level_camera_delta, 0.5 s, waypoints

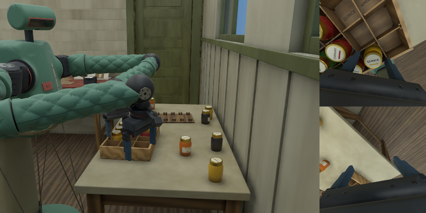R -60 367 837, -1 99 16, -61 13 -78, 110. L -195 443 1188, -1 100 -1, -79 -1 -62, 70. Base. Camera 526, 0 26 97, 100 0 0

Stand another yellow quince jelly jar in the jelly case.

R606494590481520501500 L499494500 B500500500
